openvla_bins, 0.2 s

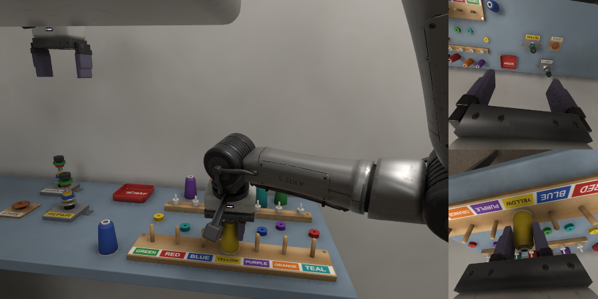R 13 165 573, 1 86 51, -99 -6 11, 33. L -365 -176 629, -2 96 27, -98 -8 19, 94. Base. Camera 378, 2 -96 -27

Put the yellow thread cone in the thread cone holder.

128 128 128 128 128 128 132 128 128 128 128 128 128 255 128 128 128
